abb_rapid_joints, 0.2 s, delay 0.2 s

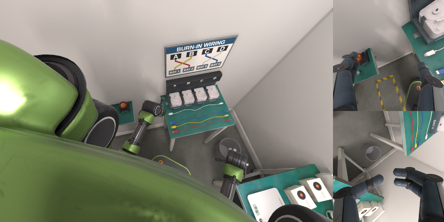R joints 0 -29 119 -18 -92 -12, 354 -269 158, 60 -11 -79, 77 34 54, 19, tips 0 -18 130, 12 18 130, -12 18 130. L joints 4 -22 117 11 -71 81, 415 289 182, 38 51 -77, 19 -86 -48, 126, tips 0 75 145, 12 -74 147, -12 -74 147. Torso joints 814. Base. Camera 84 26 998, 38 20 -90, 46 -89 0
T_ROB_R: MoveAbsJ [-0.1,-29.0,119.1,-17.6,-92.0,-12.2], vmax, fine, tool0;
T_ROB_R: g_MoveTo 18.8;
T_ROB_R: Set_thumb [0.0,-18.4,129.6];
T_ROB_R: Set_index [11.5,17.5,130.3];
T_ROB_R: Set_middle [-11.5,17.5,130.3];
T_ROB_L: MoveAbsJ [3.8,-22.1,117.3,11.3,-71.5,81.1], vmax, fine, tool0;
T_ROB_L: g_MoveTo 126.1;
T_ROB_L: Set_thumb [0.0,75.2,145.4];
T_ROB_L: Set_index [11.5,-74.0,146.6];
T_ROB_L: Set_middle [-11.5,-74.0,146.6];
Set_torso [814.1];
Set_base [0.0,0.0,0.0];

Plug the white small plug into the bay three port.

T_ROB_R: MoveAbsJ [-0.2,-29.0,119.1,-17.6,-92.1,-12.1], vmax, fine, tool0;
T_ROB_R: g_MoveTo 19.4;
T_ROB_R: Set_thumb [0.0,-18.4,129.7];
T_ROB_R: Set_index [11.5,17.0,129.9];
T_ROB_R: Set_middle [-11.5,17.0,129.9];
T_ROB_L: MoveAbsJ [3.8,-22.0,117.2,11.2,-71.5,81.1], vmax, fine, tool0;
T_ROB_L: Set_index [11.5,-74.1,146.5];
T_ROB_L: Set_middle [-11.5,-74.1,146.5];
Set_base [40.6,-66.1,14.1];
